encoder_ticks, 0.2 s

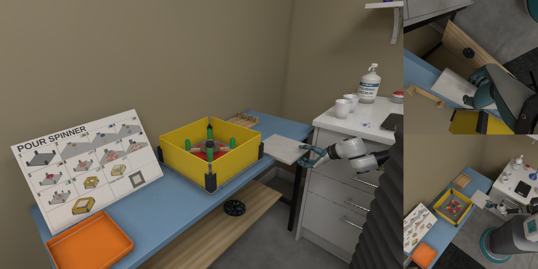R joints -30 15 95 -45 -30 -104, 321 -416 11, 86 -51 0, 0 0 -100, 32, tips 15 23 124, 21 70 125, 4 70 125, -12 71 122, -28 73 109. Torso joints 442. Base. Camera 478 589 573, 27 -86 -44, -96 -27 -5
1707,2222,3130,1541,1706,863,32,15,23,124,21,70,125,4,70,125,-12,71,122,-28,73,109,442,0,0,2048

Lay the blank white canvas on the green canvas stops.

1753,2239,3104,1594,1700,823,32,15,23,124,21,69,125,4,70,125,-12,71,122,-28,73,109,442,0,0,2048
